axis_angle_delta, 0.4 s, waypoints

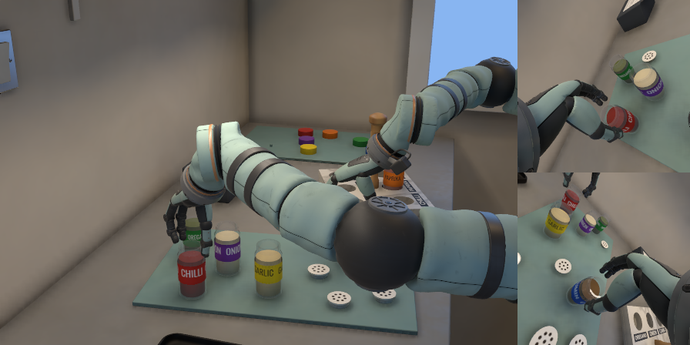R 550 44 99, 0 0 -100, 99 12 0, 56, tips 12 5 105, 21 73 105, 5 74 106. L 714 271 99, 0 0 -100, -97 26 0, 55, tips 12 -5 104, 20 -73 106, 5 -73 105. Base. Camera 162 933 530, 51 -79 -35, -84 -54 -1

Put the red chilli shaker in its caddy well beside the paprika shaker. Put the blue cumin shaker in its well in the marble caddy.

right position: 0.0 0.0 -2.2; rotation: 0.53 0.29 0.80 0.1; gripper: 5.7; thumb: 0.0 0.0 0.0; index: 0.0 0.0 0.0; middle: 0.0 0.0 0.0
left position: 0.0 0.0 -2.1; gripper: 5.5; thumb: 0.0 0.0 0.0; index: 0.0 0.1 0.0; middle: 0.0 0.0 0.0
base: 0.0 0.0 0.0
